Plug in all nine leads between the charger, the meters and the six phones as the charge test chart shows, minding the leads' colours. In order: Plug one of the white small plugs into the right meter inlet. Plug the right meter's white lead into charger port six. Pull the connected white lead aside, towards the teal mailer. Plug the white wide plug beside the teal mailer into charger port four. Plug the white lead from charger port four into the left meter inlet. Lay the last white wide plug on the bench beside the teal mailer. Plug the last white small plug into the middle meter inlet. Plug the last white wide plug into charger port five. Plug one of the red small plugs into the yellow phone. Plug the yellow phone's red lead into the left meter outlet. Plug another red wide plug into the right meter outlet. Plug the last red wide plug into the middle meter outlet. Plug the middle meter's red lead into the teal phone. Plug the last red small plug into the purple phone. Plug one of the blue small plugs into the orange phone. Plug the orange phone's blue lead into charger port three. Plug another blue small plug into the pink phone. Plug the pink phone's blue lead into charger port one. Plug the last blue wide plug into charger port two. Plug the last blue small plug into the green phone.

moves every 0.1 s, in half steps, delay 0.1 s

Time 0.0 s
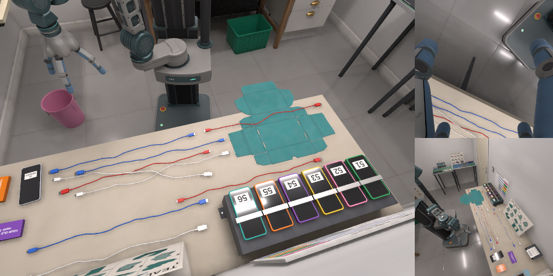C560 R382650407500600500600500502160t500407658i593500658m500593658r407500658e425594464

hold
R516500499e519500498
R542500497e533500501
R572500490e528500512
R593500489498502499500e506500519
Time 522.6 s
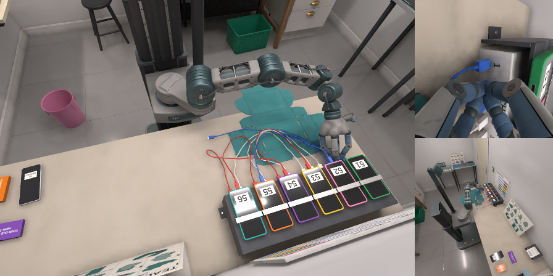C560 R638702344522564427446446436001t500490659i512500659m500510659r488500659e562645404

R500500500t500490499i508500498m500509499r492500499
R502496505
R499490511r496500500
R496482516
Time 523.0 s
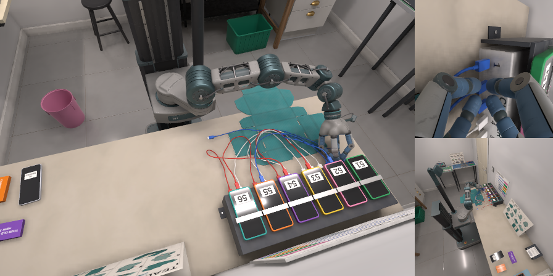C560 R639701345523564427446446436019t500481658i519500657m500519658r481500658e562645405

R494470521
R491458531
R489444544
R476436553500504500500
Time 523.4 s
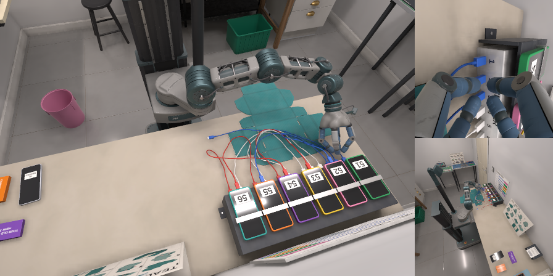C560 R637693352523564427446446436020t500480658i520500657m500519658r481500657e560640408

R460434561502506501500
R435444552500508500500e461434525
R413460535499512502500e446422513
R398474516499514502500e436418502
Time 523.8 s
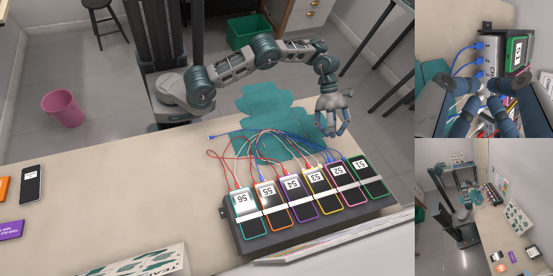C560 R625681362519564426443446439020t500480658i520500657m500519658r481500657e552626413

R392482506502516501500
R389486498502518501500e433440486
R389488493502520501500
R389492493501520503500
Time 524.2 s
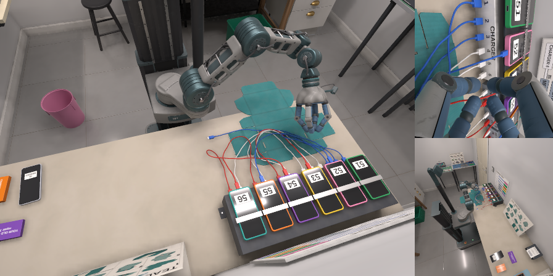C560 R602678363511564424436446445020t500480658i520500657m500519658r481500657e538613411

R390494491499520502500e445460488
R388494491499522502500
R391494494501524503500
R390496496502524501500e452466489
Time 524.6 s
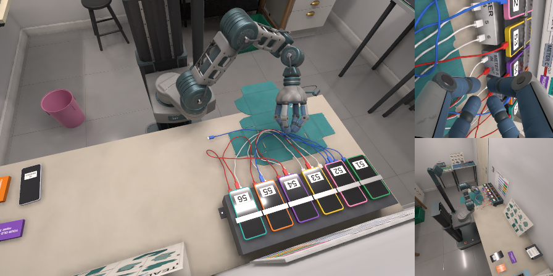C560 R579676361500564423429446455020t500480658i520500657m500519658r481500657e526606408

R389500498502526501500
R392504506501530503500
R394508509501536503500
R405512515499538502500
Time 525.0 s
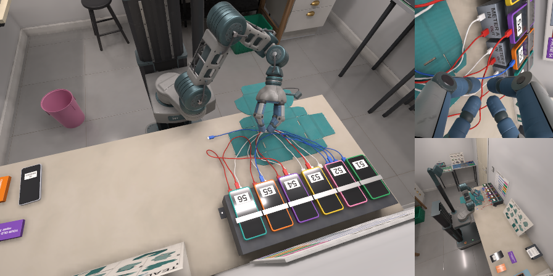C560 R556677362485564425421446469020t500480658i520500657m500519658r481500657e517601406

R416516520500540500500
R427518521502542501500
R435522523501542503500
R441524524501540503500
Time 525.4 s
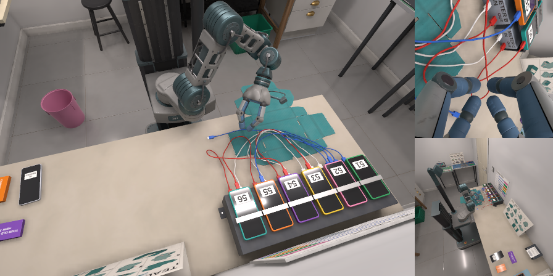C560 R540680367465564432416446492020t500480658i520500657m500519658r481500657e516601406

R445524524500540500500
R450524524500540500500
R454526524502540501500
R457526523502540501500
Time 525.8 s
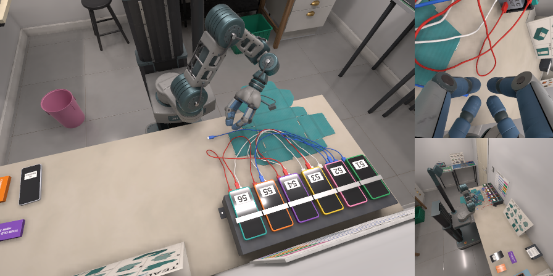C560 R529686372448564444417446516020t500480658i520500657m500519658r481500657e517603405

R457526523502540501500
R460526522502540501500
R462526521500538500500
R469522518501532498500
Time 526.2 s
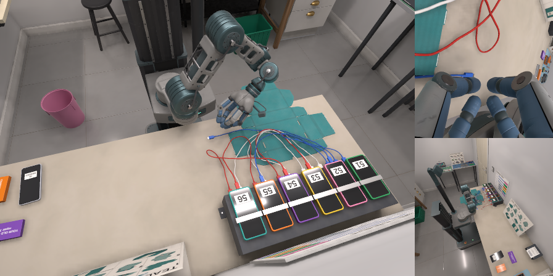C560 R520691377434563460425446538020t500480658i520500657m500519658r481500657e516607402

R477516515503526499500
R486510511503516499500
hold
hold
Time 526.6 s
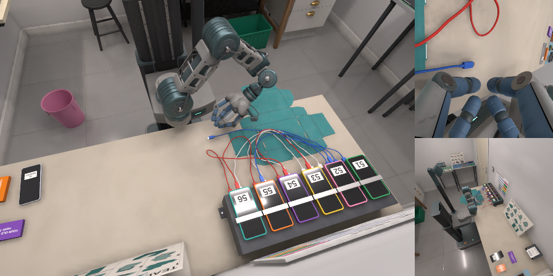C560 R517693380430564469430446546020t500480658i520500657m500519658r481500657e514609399

hold
hold
R497512487500508500500t500502500i499500500m500499500r501500500e506518492
R497524476500514500500t500507497i492500496m500491496r508500496e513532484
R497534467500518500500t500503500i497500500m500497500r503500500e511542479
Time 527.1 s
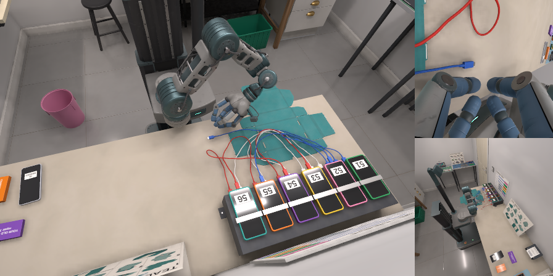C560 R516695379429564471432446549018t500481658i519500657m500519658r481500657e515612398

R497538467500520500500t500507497i491500496m500490496r510500496e511544474
R493538474500516500500t500498501i501500502m500502502r498500502
R494532481500510500500t500498501
R496524491499506497500m500504502
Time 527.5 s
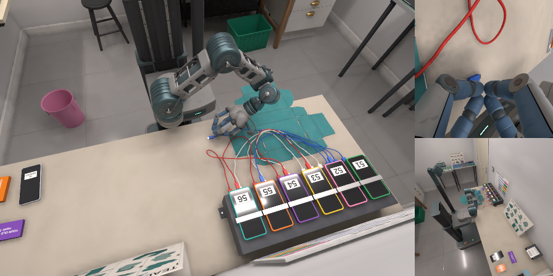C560 R515703373425564481438445557008t500486656i514500656m500513656r487500656e517620393

R497518496
R496512498
R498506499e501514503
Re505512503
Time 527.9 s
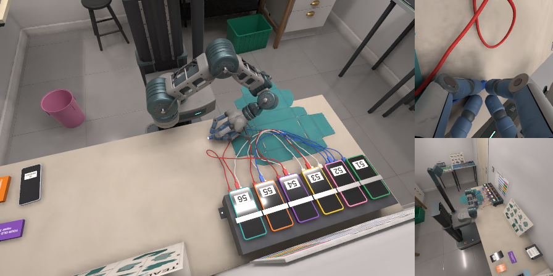C560 R515706372426564482439446558014t500484658i516500657m500516658r484500657e516623393

R502502501
hold
hold
hold
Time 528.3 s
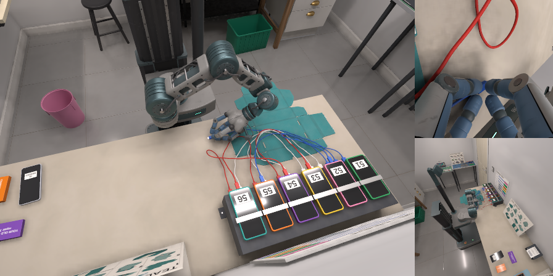C560 R515706372426565482439446558014t500484658i516500657m500516658r484500657e516624393

Rt500505500i495500500m500495500r505500500
hold
Rt500506500i495500500m500495500r505500500
Rt500506500i495500500m500495500r505500500
Rt500506500i494500500m500494500r506500500
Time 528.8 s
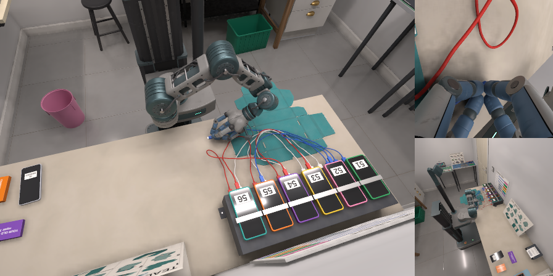C560 R515706372426565482439446558005t500488658i512500658m500512658r487500658e516624393

Rt500506499i493500499m500493499r507500499
Rt500509495i488500494m500488494r512500494
Rt500521488i472500482m500472482r528500482
Rt500529481i461500470m500461470r539500470
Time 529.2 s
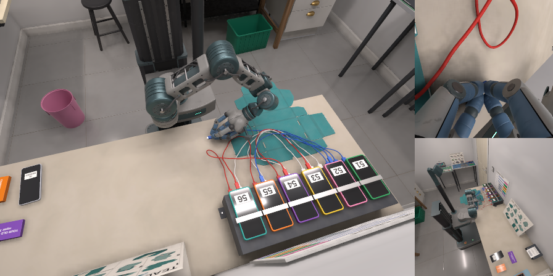C560 R515706372426565482439446558001t500490659i511500659m500510659r489500659e516624393

Rt500532476i456500462m500456462r543500462
Rt500531478i458500464m500458465r542500465
Ri457500464m500458464r542500464
Rt500531477i457500463m500458463r543500463
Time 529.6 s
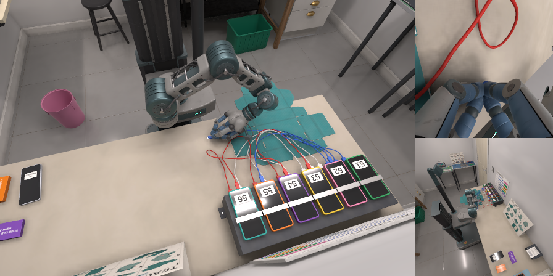C560 R515706372426565482439446558000t500492658i509500659m500508658r490500658e516624393

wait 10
R498498499
R498492499
R500486500
R504480504
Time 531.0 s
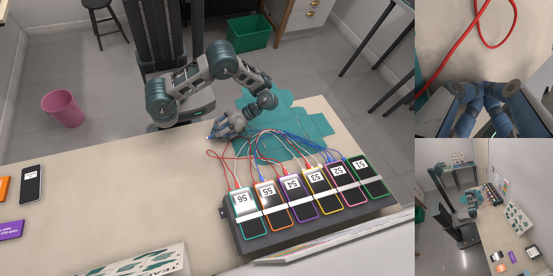C560 R515705372426565482439446558000t500492658i509500659m500508658r490500658e516623393

R506472510
R509468513
R510468516
R506480510
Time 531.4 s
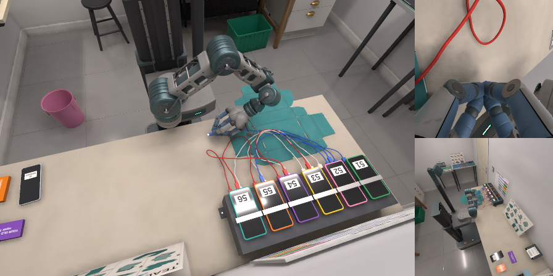C560 R516700374426565482439447558000t500492658i509500659m500508658r490500658e517618394

R503492504
hold
hold
R504486496501492503500
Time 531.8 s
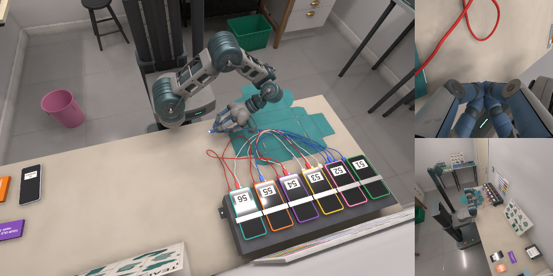C560 R517698375426565482439446558000t500492658i509500659m500508658r490500658e518617394

R509470491501482503500e505464507
R517458488500476500500
R520452488498472499500
R522452487500470500500e509452522
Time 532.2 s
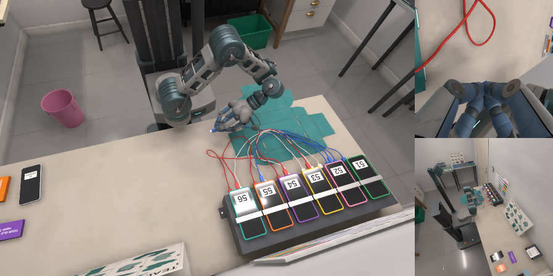C560 R519691373429565473432446550000t500492658i509500659m500508658r490500658e519609397

R523454485499470502500e510458525
R523458485499470502500e507468526
R527462487497470501500e503476529
R529464488497470501500e503480529
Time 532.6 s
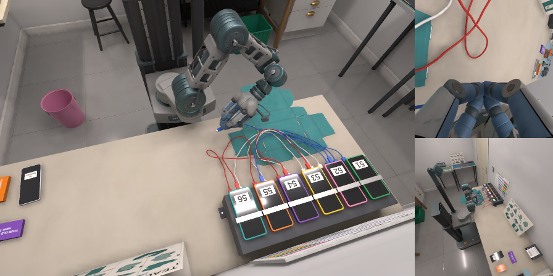C560 R524682369436565459423446534000t500492658i509500659m500508658r490500658e520601402

R530466489499470502500e502482528
R534470490499470502500e499482529
R536472491497470501500e496482534
R536474491497470501500e493486537
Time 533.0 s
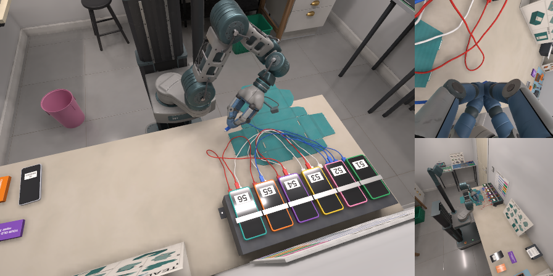C560 R531675366446565446418446517000t500492658i509500659m500508658r490500658e520597407

R537474494499470502500e489490535
R539474493500470500500e489492530
R541476494498470499500e487492525
R541476494498470499500e487494518
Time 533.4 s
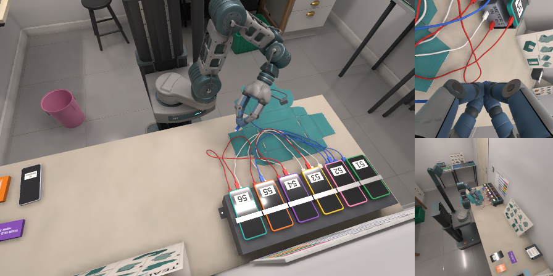C560 R540670365459565436416446499000t500492658i509500659m500508658r490500658e517595413

R544478493497470501500e488496514
R548480493500470500500e489498512
R552482495500470500500e489498512
R555482494498470499500e492498516
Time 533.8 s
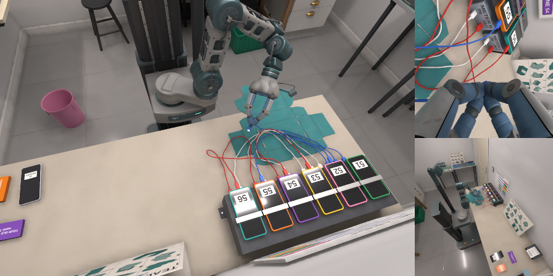C560 R550665363474565428418446481000t500492658i509500659m500508658r490500658e515595416

R560486492498470499500e498498517
R571488493500470500500e506500510
R580492493500470500500
R584494493500470500500
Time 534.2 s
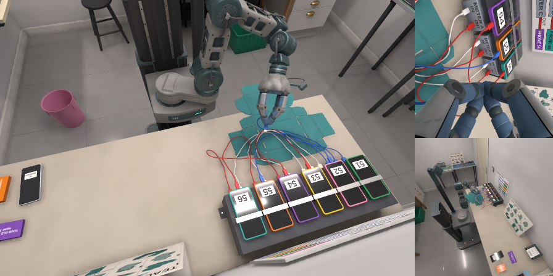C560 R564662362489565424424446464000t500492658i509500659m500508658r490500658e517595418

R588496495498472499500
R589496496499474497500
R591498497501474498500
R590498499501476498500
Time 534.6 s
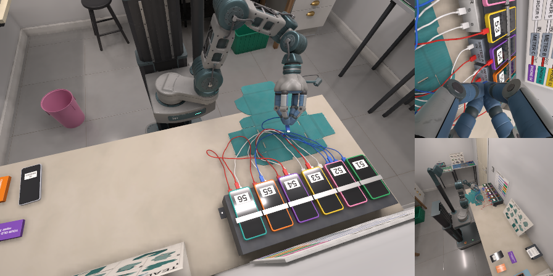C560 R583662360504564424432446451000t500492658i509500659m500508658r490500658e524597418

R591498501498480499500
R592500504498484499500
R593502507501486498500
R590510508501488498500
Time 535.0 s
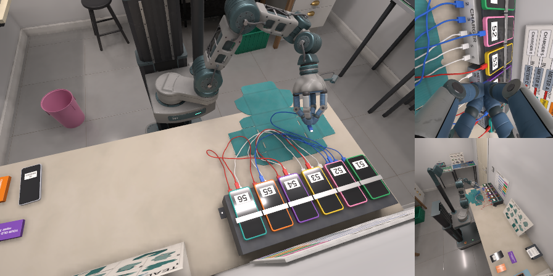C560 R602661361514564425439445442000t500492658i509500659m500508658r490500658e535601419

R588518508500490500500
R588528508500490500500
R585536505499490497500
R581542496
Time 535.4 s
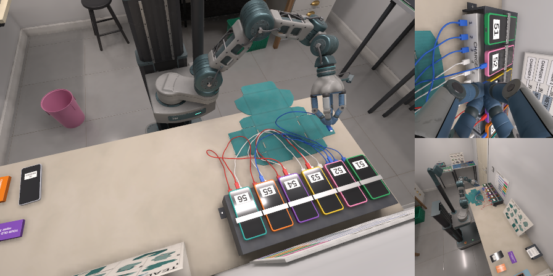C560 R621665363519565426444445438000t500492658i509500659m500508658r490500658e549610421

R575548484501496498500
R565554470
R552556455
R537552454498500499500
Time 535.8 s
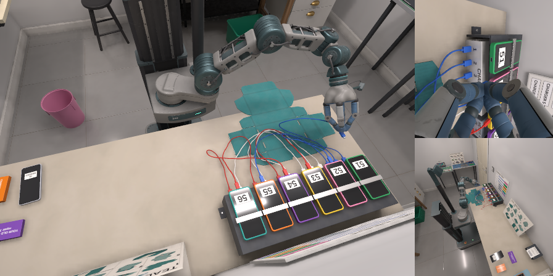C560 R636675358521565427445446436000t500492658i509500659m500508658r490500658e561625419

R523542463498502499500
R511524479
hold
hold
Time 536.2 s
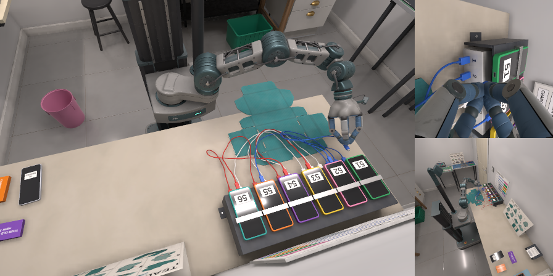C560 R640683352520564426444445437000t500492658i509500659m500508658r490500658e565632417

hold
hold
R504504493500498500500
R509506487
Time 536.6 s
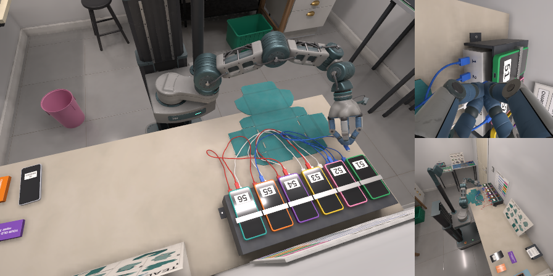C560 R640683351521564426445446437000t500492658i509500659m500508658r490500658e565632417

R511506483500496500500
R509506487
R506502488
R505502491
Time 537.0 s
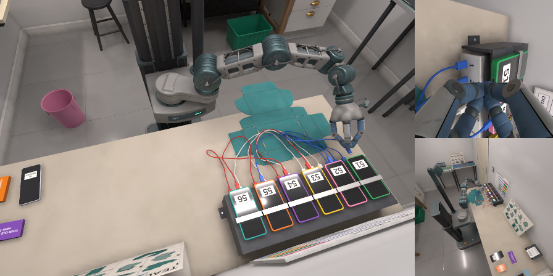C560 R642684348522564427446445436000t500492658i509500659m500508658r490500658e566634415

R504500493
R500498491
R502500492
R503500495
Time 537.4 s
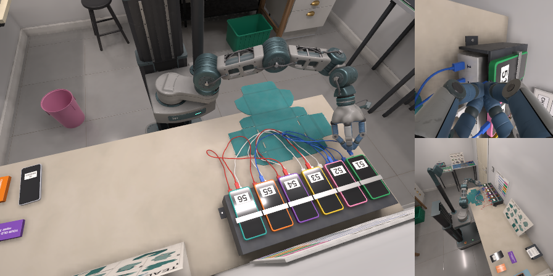C560 R643684347522564427446446436000t500492658i509500659m500508658r490500658e567635414

R501500494
R502500492
R501500489
R502498487
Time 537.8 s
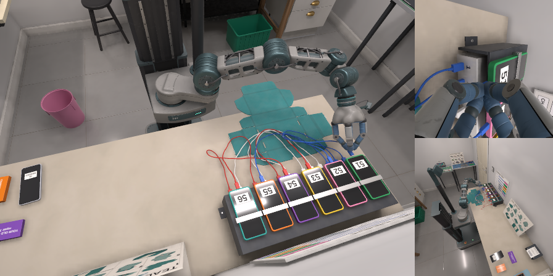C560 R643684347522564427446446436000t500492658i509500659m500508658r490500658e567637414

R502500487
R502500487
hold
hold
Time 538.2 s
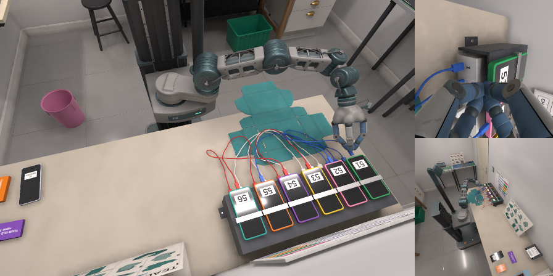C560 R643684347522565427446446435000t500492658i509500659m500508658r490500658e567637414

R500502487
hold
R502500487
hold
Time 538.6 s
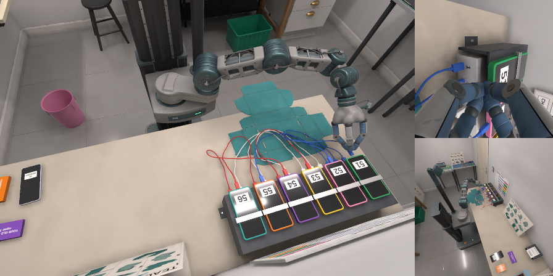C560 R643684347522565427446446435000t500492658i509500659m500508658r490500658e567637414

hold
hold
R503500486
R503500481
R504502479
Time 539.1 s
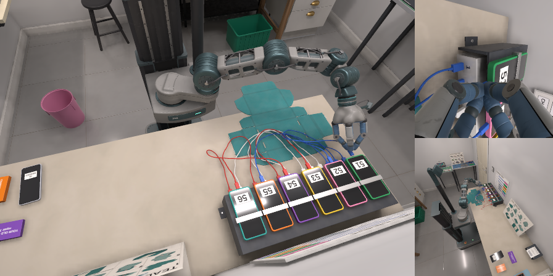C560 R643684347522565427446446435000t500492658i509500659m500508658r490500658e568638414

R505502478
Rt500528481i461500469m500462469r539500469
R503502481t500525483i465500473m500465473r536500473
Rt500522487i469500479m500470479r531500479
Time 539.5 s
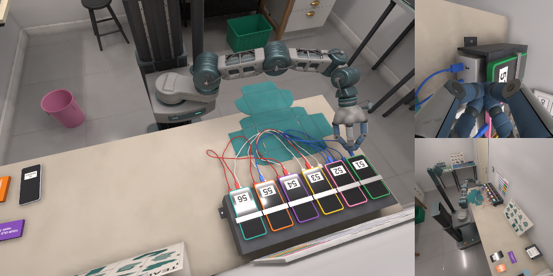C560 R644684346522565427446446435000t500492658i509500659m500509658r490500659e568639414

Rt500518490i474500484m500475484r526500484
Rt500514492i480500488m500481488r520500488
Rt500511494i486500492m500487492r514500492
R501500480t500509496i489500494m500489494r511500494
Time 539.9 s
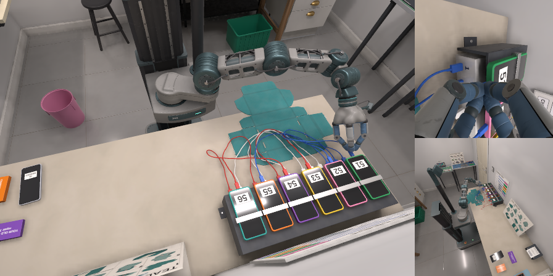C560 R644684346522565427446446435000t500491659i510500659m500509659r489500659e568639414

R501500480i488500494r512500494
R499500479
R499502479m500489494
R497500479
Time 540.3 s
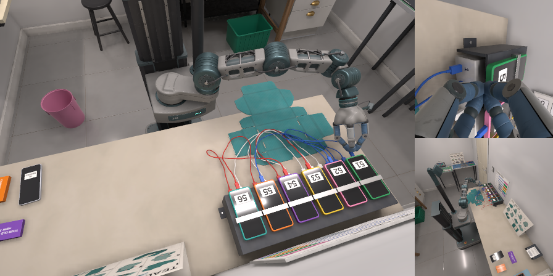C560 R644684345523565427447446435001t500490660i511500659m500510659r488500659e568640413

R497500479
R496500478498502499500
hold
hold
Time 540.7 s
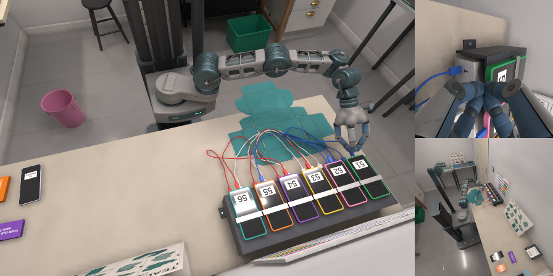C560 R645684345524565428447446434001t500489660i511500659m500510659r488500659e568640413

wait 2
R493502479
R494502477
R494504477
hold
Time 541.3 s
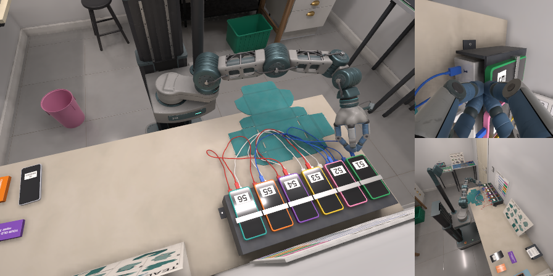C560 R645684345524565428447446434001t500489660i511500659m500510659r488500659e569641413

R492504476
hold
hold
hold
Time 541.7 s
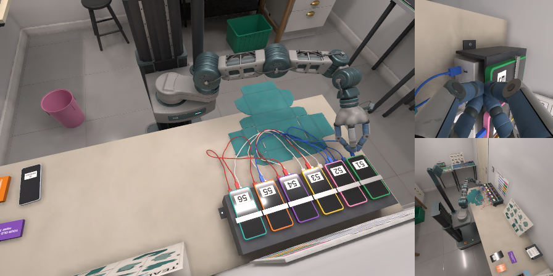C560 R645684345524565428447446434001t500489660i511500659m500510659r488500659e569641413

R493502474
hold
R494500472e502518492
Re504522493
hold
